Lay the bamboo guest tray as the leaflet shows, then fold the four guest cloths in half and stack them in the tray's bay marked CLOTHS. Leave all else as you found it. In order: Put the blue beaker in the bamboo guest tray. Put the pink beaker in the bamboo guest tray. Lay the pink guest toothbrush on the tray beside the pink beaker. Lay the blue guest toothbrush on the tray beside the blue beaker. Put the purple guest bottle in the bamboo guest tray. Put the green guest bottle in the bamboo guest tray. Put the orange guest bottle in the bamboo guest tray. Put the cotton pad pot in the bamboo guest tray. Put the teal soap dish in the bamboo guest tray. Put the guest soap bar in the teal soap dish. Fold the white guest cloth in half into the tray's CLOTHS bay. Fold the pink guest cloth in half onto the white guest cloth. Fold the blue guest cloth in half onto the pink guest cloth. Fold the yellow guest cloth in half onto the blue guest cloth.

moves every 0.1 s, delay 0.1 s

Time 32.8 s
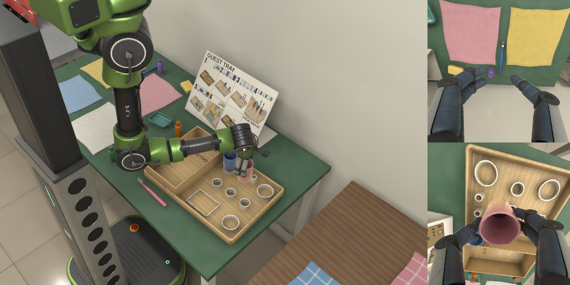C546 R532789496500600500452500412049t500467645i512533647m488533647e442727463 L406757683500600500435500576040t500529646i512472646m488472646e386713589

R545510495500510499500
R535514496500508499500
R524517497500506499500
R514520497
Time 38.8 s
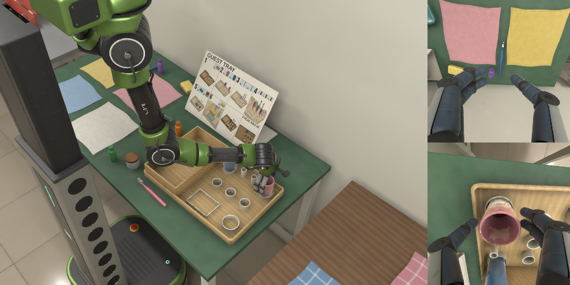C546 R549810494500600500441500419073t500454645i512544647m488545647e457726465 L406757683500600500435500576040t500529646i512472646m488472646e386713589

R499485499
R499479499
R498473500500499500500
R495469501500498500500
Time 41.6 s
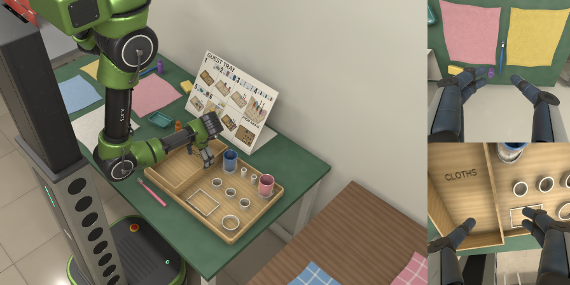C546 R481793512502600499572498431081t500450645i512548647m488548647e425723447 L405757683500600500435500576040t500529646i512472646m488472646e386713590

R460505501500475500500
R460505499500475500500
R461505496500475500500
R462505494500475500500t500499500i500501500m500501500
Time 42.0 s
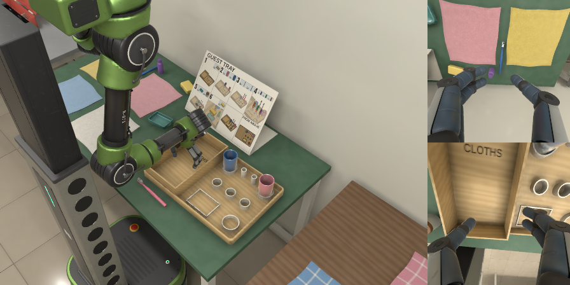C546 R468795513503600499589497454081t500450645i512549647m488549647e426722441 L405757683500600500435500576040t500529646i512472646m488472646e386713590

R463504492500475501500
R464504491500476501500
R465504488500476501500
R466504486500475501500t500499500i500501500m500501500
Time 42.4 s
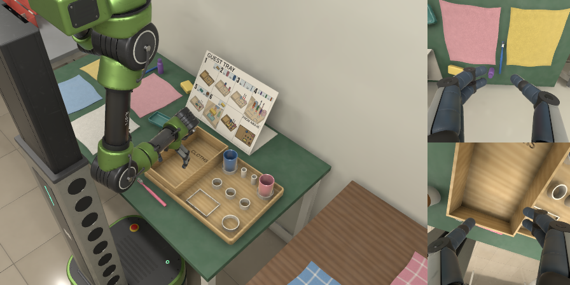C546 R456796511503600499598497480082t500450645i512549647m488549647e428721434 L405757683500600500435500576040t500529646i512472646m488472646e386713590

R467503484500475501500
R468503483500475501500
R470503481500475501500
R472503479500475501500t500499500i500501500m500501500
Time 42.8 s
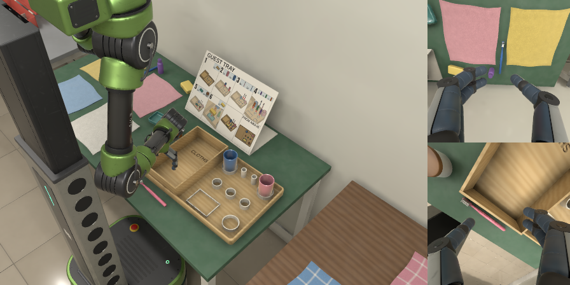C546 R445797506503600500600497508084t500449645i512550647m488550647e433719428 L405757683500600500435500576040t500529646i512472646m488472646e386713590

R473502477500475502500
R475502477499475502500
R477503476499476502500
R480505477499477502500
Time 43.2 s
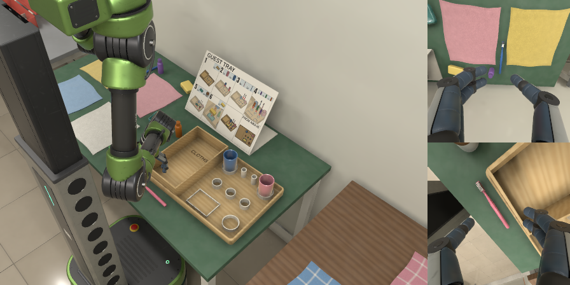C546 R436798500502600501593498536085t500448645i512550647m488550647e439718423 L405757683500600500435500576040t500529646i512472646m488472646e386713590

R484509479500479501500
R487514484500481501500
R491520488500484501500
R493524493500487501500
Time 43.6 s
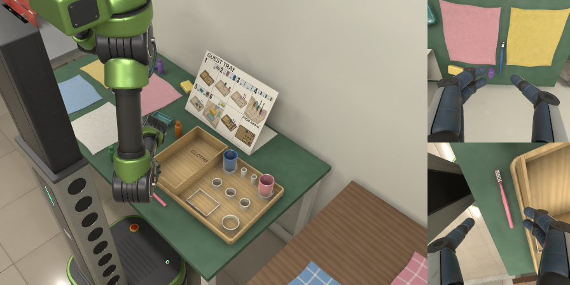C546 R431802493500600500582499557085t500448645i512550647m488550647e445717422 L405757683500600500435500576040t500529646i512472646m488472646e386713590

R496525497500490501500
R498522499500492500500
R499517499
R499512499500497500500
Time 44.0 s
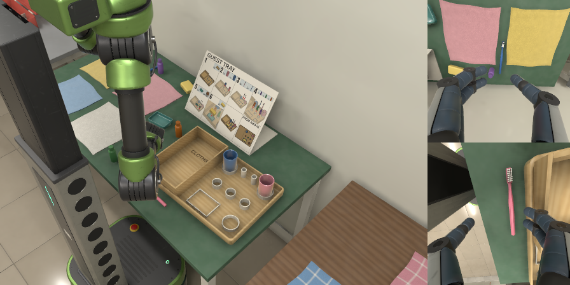C546 R430809492500600500575500566085t500448645i512550647m488550647e446719425 L406757683500600500435500576040t500529646i512472646m488472646e386713590

R499507499500498500500
hold
hold
hold
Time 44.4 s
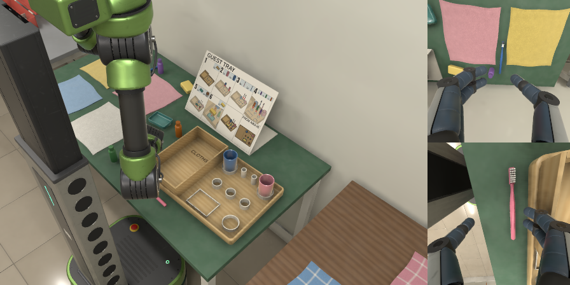C546 R430812492500600500574500568085t500448645i512550647m488550647e447719426 L405757683500600500435500576040t500529646i512472646m488472646e386713590

hold
R500502499
R500506499
R500511499
R500516499
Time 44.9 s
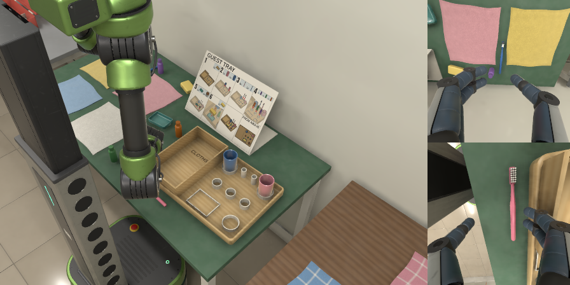C546 R430813492500600500574500568085t500448645i512550647m488550647e447720427 L405757683500600500435500576040t500529646i512472646m488472646e386713590

R500519499
R500519499
R499516500
R499512499
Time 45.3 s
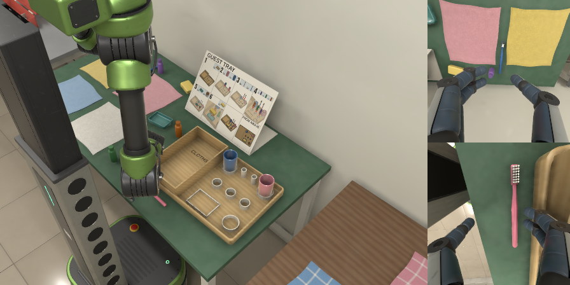C546 R430819492500600500574500568085t500448645i512550647m488550647e446720429 L405757683500600500435500576040t500529646i512472646m488472646e386713590

hold
R500503499
hold
Ri500501500
hold
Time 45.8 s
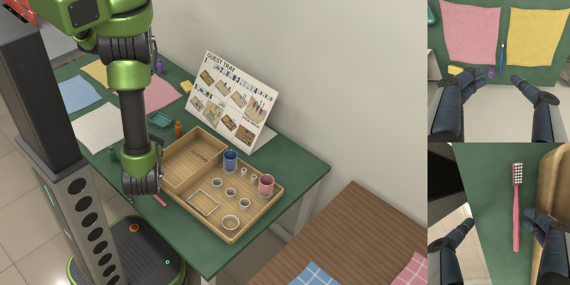C546 R430821492500600500574500568085t500448645i512550647m488550647e446721430 L405757683500600500435500576040t500529646i512472646m488472646e386713590

hold
R500501499
R500503499
R500504499i500502499
R500505500
R500505500
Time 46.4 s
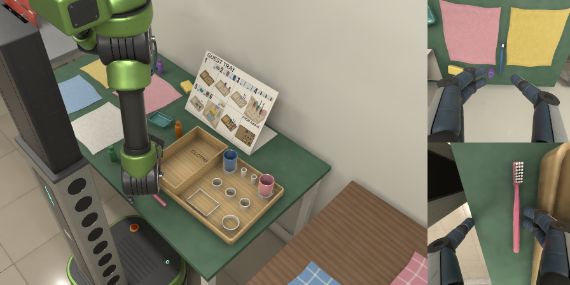C546 R430822492500600500574500568085t500448645i512550646m488550647e446721431 L405757683500600500435500576040t500529646i512472646m488472646e386713590

R500505500
R500505500i500503500
R500505499i500504500
R500500499
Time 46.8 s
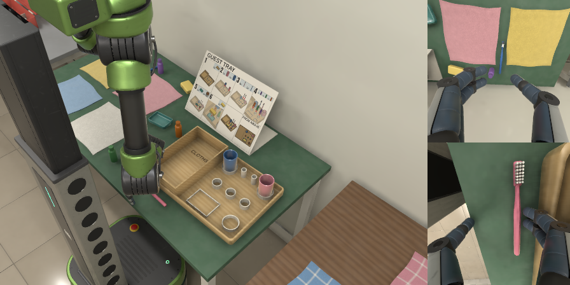C546 R430823492500600501574499568084t500448645i512549646m488550646e447721431 L405757683500600500435500576040t500529646i512472646m488472646e386713590

Rm500501500
Ri500505500
hold
hold
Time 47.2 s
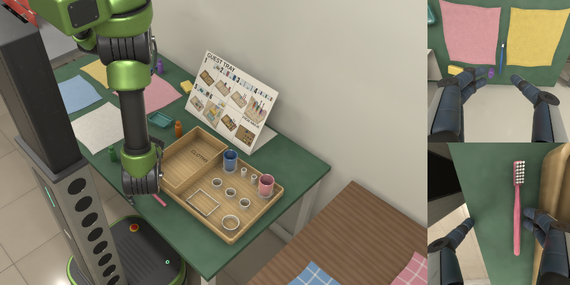C546 R430823492500600500574500568085t500448645i512550647m488551646e446721431 L405757683500600500435500576040t500529646i512472646m488472646e386713590

Ri500505500
Rt500504500i500499500m500496500
Rt500505500i500496500m500495500
Rt500505500m500495500
Rt500505500i500495500m500495500
R499500499t500505500i500495500m500495500
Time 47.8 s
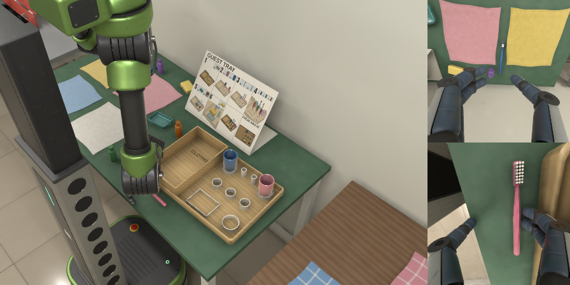C546 R430823493500600500574500568077t500453645i512548647m488546646e446721431 L406757683500600500435500576040t500529646i512472646m488472646e386713590

Rt500505500i500495500m500495500
Rt500505500i500495500m500495500
Rt500505500i500495500m500499500
Rt500505500i500495500m500501500
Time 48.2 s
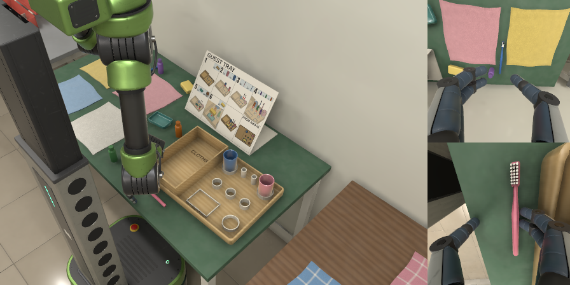C546 R430823493500600500574500568067t500459645i512543647m488542646e446721431 L405757683500600500435500576040t500529646i512472646m488472646e386713590

Rt500505500i500495500m500501500
Rt500505500i500495500
Rt500505500i500495500
Rt500505500i500495500
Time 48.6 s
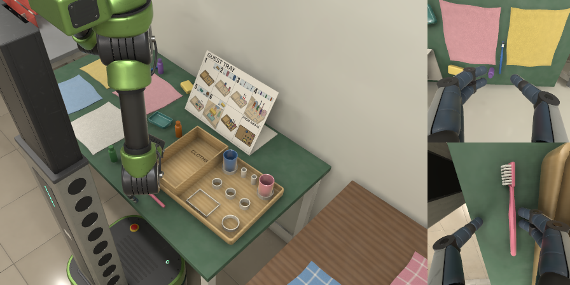C546 R430823493500600500574500568060t500465645i512540647m488543646e446721431 L405757683500600500435500576040t500529646i512472646m488472646e386713590

Rt500505500i500495500
Rt500505500i500495500
Rt500505500i500495500
Rt500505500i500495500
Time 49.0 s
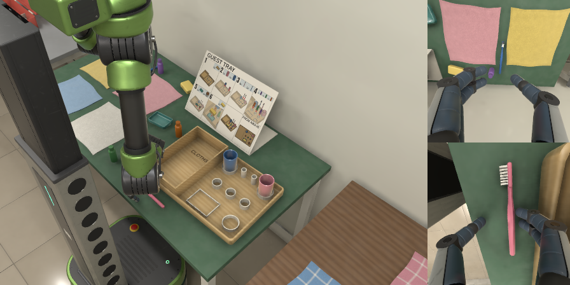C546 R430823493500600500574500568052t500470646i512536647m488543646e446721431 L405757683500600500435500576040t500529646i512472646m488472646e386713590

Rt500505500i500495500
Rt500505500i500495500
Rt500505500i500495500
Rt500505500i500495500
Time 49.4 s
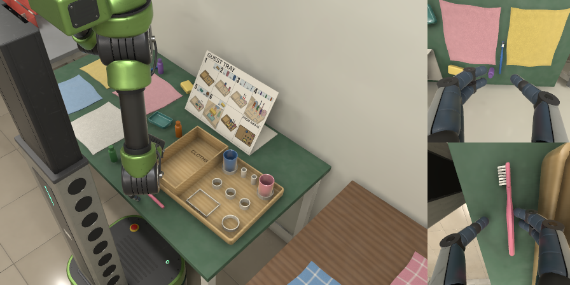C546 R430823493500600500574500568046t500475646i512533647m488543646e446721431 L405757683500600500435500576040t500529646i512472646m488472646e386713590

Rt500505500i500495500
Rt500506500i500495500
Rt500506500i500494500
Rt500506500i500494500
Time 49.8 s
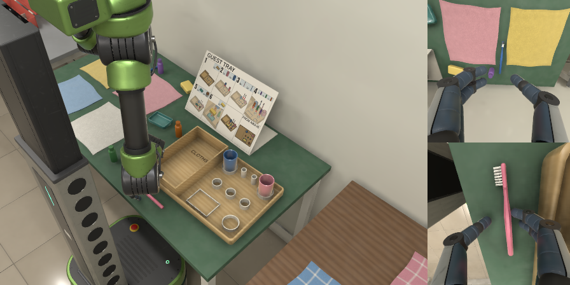C546 R430823492500600500574500568039t500480646i512528647m488543646e446721431 L405757683500600500435500576040t500529646i512472646m488472646e386713590

Rt500506499i500494499
Rt500507499i500494499
Rt500506499i500495500
Rt500505500i500496500
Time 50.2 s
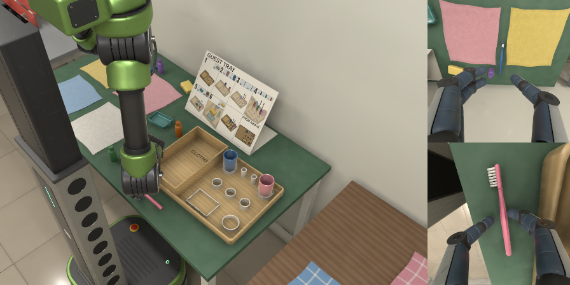C546 R430823492500600500574500568029t500486646i512521646m488543646e446721432 L405757683500600500435500576040t500529646i512472646m488472646e386713590

Rt500505500i500496500
Rt500505500i500495500
Rt500506499
Rt500506500i500495500
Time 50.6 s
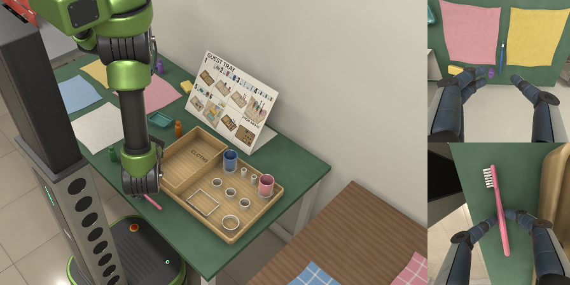C546 R430823492500600500574500568023t500490646i512517647m488543646e446721431 L405757683500600500435500576040t500529646i512472646m488472646e386713590

Rt500503499i500499499m500498500
Rt500505497i500495498m500494500
Rt500509495i500492497m500491500
Rt500509495
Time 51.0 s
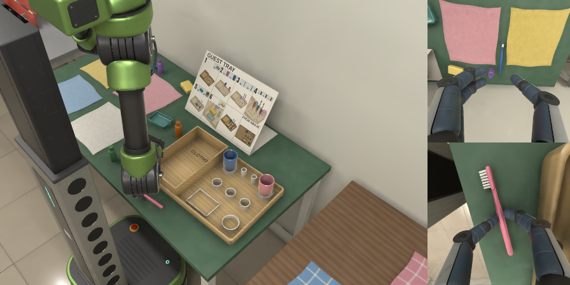C546 R430823492500600500574500568018t500493645i512516646m488540646e446721432 L405757683500600500435500576040t500529646i512472646m488472646e386713590

Rt500509496i500490496m500493499
Ri500489496
Rt500507497
Ri500488496m500498500
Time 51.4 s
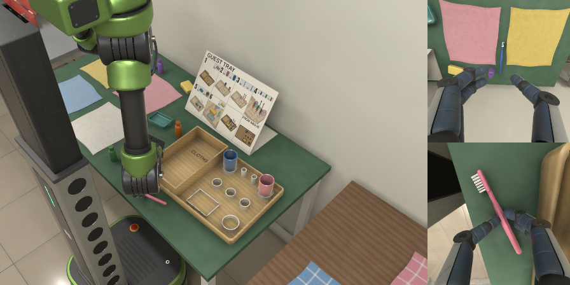C546 R430823493500600500574500568013t500495644i512516646m488533646e446721431 L405757683500600500435500576040t500529646i512472646m488472646e386713590

hold
hold
Rt500504499i500493498
Rt500501500i500499500m500501500
Rt500499500i500501500m500502500
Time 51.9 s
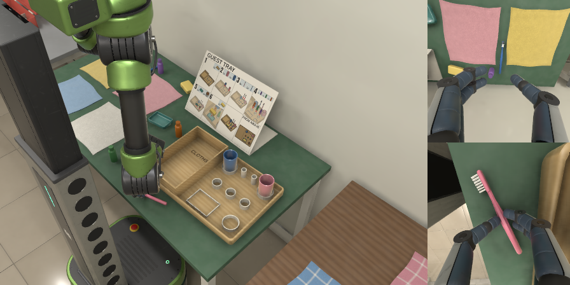C546 R430823493500600500574500568012t500494644i512516646m488531646e446721431 L405757683500600500435500576040t500529646i512472646m488472646e386713590

Rt500498499i500503500m500504500
Rt500497499i500504500m500505500
Rt500489500i500508500m500508500
Rt500482501i500510500m500506501
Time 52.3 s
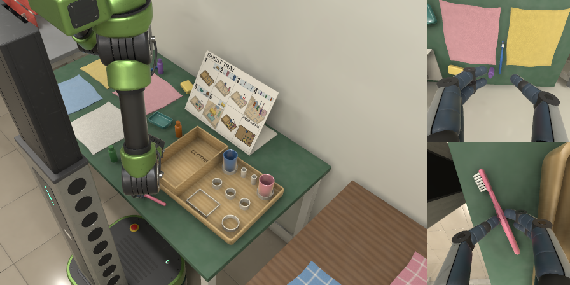C546 R430823492500600500574500568019t500491644i512519646m488535646e446721431 L405757683500600500435500576040t500529646i512472646m488472646e386713590

Ri500510500m500502501
Rt500490501i500508500m500498501
Rm500496500
Ri500499500m500496500
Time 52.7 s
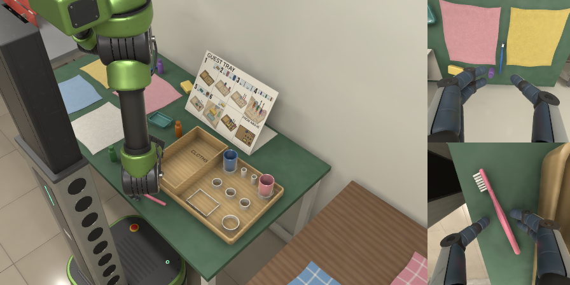C546 R430823493500600500574500568043t500474645i512529646m488539647e446721431 L405757683500600500435500576040t500529646i512472646m488472646e386713590

Ri500497500m500496500
Rm500494500
Ri500500501m500497500
Rt500504499i500498500m500496500
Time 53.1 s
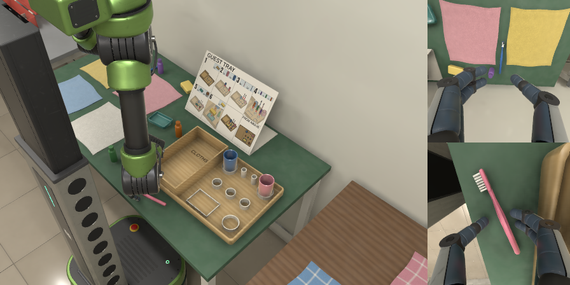C546 R430823493500600500574500568040t500474645i512527646m488535647e446721431 L405757683500600500435500576040t500529646i512472646m488472646e386713590

Rt500508498i500494499m500494499
Rt500510497i500492498m500492499
Ri500492498m500493499
Rt500492502i500503501m500496501
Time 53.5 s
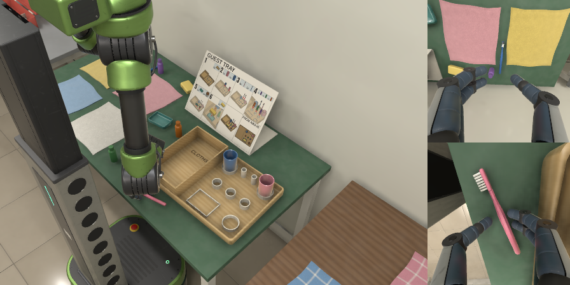C546 R430823492500600500574500568024t500483643i512521645m488528646e446721432 L405757683500600500435500576040t500529646i512472646m488472646e386713590

hold
hold
hold
hold
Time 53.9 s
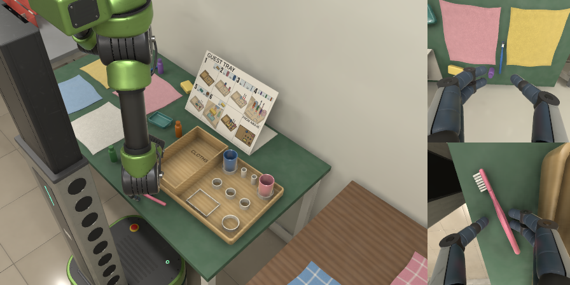C546 R430823493500600500574500568036t500473645i512525647m488526647e446721431 L405757683500600500435500576040t500529646i512472646m488472646e386713590

R500500499500498500500
R500500499500496500500
R501500500500492500500
R501500500500489500500
R501500501500486500500
